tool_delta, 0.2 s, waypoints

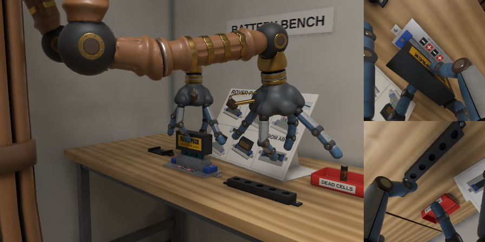R 258 203 863, 18 97 18, 71 -26 66, 45, tips 0 -32 179, 144 0 159, 0 33 178, -145 0 158. L 40 224 1140, 0 100 -1, -72 -1 -69, 33, tips 0 26 178, 126 0 173, 0 -27 178, -116 0 176. Base. Camera 1119, 0 15 99, 100 0 0

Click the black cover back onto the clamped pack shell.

R500500500500501500501t500500500i503500498m500501500r500500500 L500500516501499501485t500477487i504500497m500533480r500500500 B499500500
